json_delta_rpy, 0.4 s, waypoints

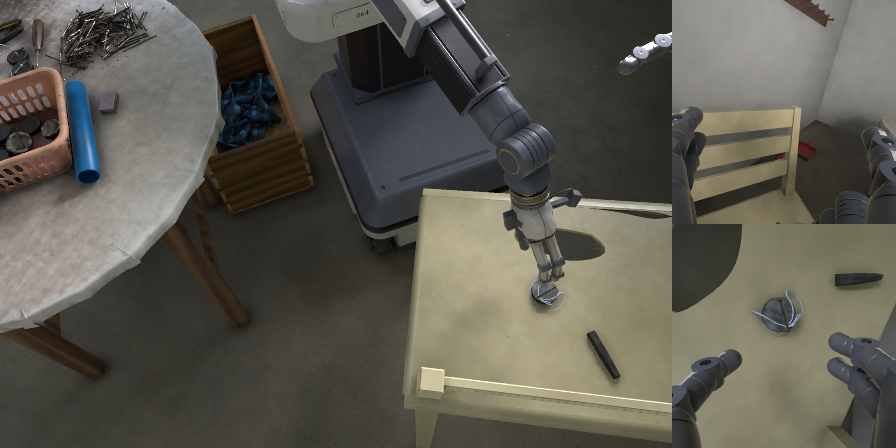R 618 -17 536, 35 8 -93, 94 -3 35, 71, tips 0 -44 145, 12 44 146, -12 44 146. L 627 90 930, 56 -83 -4, -82 -56 14, 126, tips 0 75 145, 12 -74 147, -12 -74 147. Camera 952 -384 1487, -49 5 -87, 31 95 -12

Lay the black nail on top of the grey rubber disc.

{"right": {"position": {"x": -39.6, "y": -25.0, "z": 26.2}, "rotation": {"roll": 3.6, "pitch": -14.3, "yaw": -0.5}, "grip": 0.58, "thumb": {"thumb_x": 0.0, "thumb_y": -1.4, "thumb_z": 0.5}, "index": {"index_x": 0.0, "index_y": -0.4, "index_z": 0.2}, "middle": {"middle_x": 0.0, "middle_y": -0.3, "middle_z": 0.2}}, "left": {"position": {"x": 0.0, "y": -0.1, "z": 0.0}, "rotation": {"roll": 0.0, "pitch": 0.4, "yaw": -0.2}}}
